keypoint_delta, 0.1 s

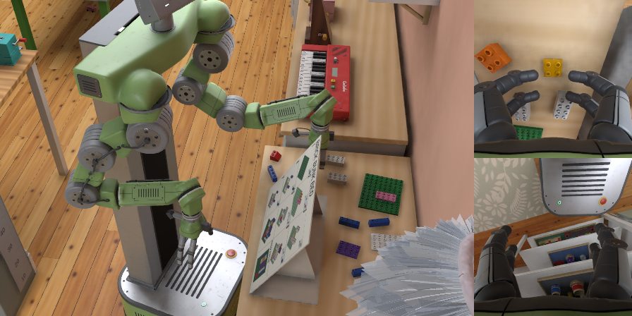R -162 1460 1155, 0 100 0, 40 0 92, 126, tips 18 -74 147, 18 74 147, -18 74 147, -18 -74 147. L 250 1366 1450, 0 100 0, 13 0 99, 41, tips 18 29 131, 18 -28 130, -18 -29 130, -18 29 130. Base. Camera 2109, -1 68 73, 100 2 0

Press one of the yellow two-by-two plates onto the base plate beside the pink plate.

R500500500500500500499500500t500500500r500500500 L500516500501499500501499500t500500500i500501500m500500500r500500500 B500500500
